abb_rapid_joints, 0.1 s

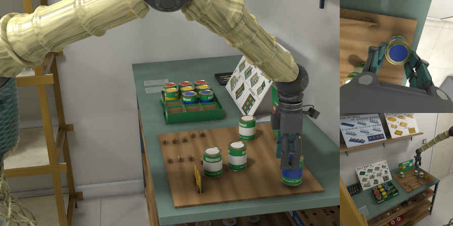R joints 132 53 8 87 -56 -51 44, 712 -646 942, 0 0 -100, -65 -76 0, 56. Torso joints 734. Base. Camera -255 -1405 1574, 55 74 -37, 79 -61 -5
MoveAbsJ [132.0,53.4,8.2,87.1,-56.1,-50.6,43.7], vmax, fine, tool0;
g_MoveTo 56.0;
Set_torso [733.7];
Set_base [0.0,0.0,0.0];

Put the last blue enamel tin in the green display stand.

MoveAbsJ [136.1,53.4,7.8,88.1,-56.2,-53.9,44.0], vmax, fine, tool0;
g_MoveTo 43.2;
Set_torso [734.9];
Set_base [0.2,0.0,0.0];
